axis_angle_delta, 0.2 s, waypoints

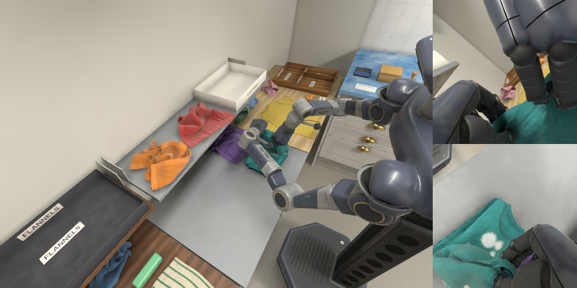R 442 -173 179, 37 -51 -78, 6 85 -53, 4, tips 15 39 124, 21 57 125, 4 58 125, -13 53 122, -28 55 109. L 555 -185 179, 16 -53 -83, 6 85 -53, 2, tips 15 -42 123, 21 -59 125, 4 -58 125, -12 -53 122, -27 -55 109. Base. Camera 239 645 978, 43 -56 -71, -84 -54 -8

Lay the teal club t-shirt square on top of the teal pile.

right position: 0.0 1.8 -1.0; rotation: -0.31 0.65 -0.69 0.7; gripper: 0.0; thumb: 0.1 0.7 -0.2; index: -0.1 -0.4 -0.1; middle: 0.0 -0.1 -0.1; ring: 0.0 0.1 0.0; little: 0.0 0.0 0.0
left position: 0.0 1.8 -1.0; rotation: -0.35 0.69 -0.64 0.8; gripper: 0.0; thumb: 0.1 -0.6 -0.2; index: 0.0 0.4 -0.1; middle: 0.0 0.2 -0.1; ring: 0.0 0.0 0.0; little: 0.0 0.0 0.0
base: 0.0 0.0 0.0
